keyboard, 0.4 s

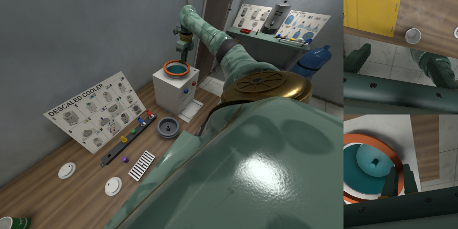R 74 369 682, 0 100 4, 62 -3 78, 12. L -455 322 -248, -1 100 1, 61 0 79, 110. Base. Camera 670, 0 80 60, 100 0 0

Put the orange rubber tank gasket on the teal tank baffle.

R> a1 f4 s1 i2 l2 x12
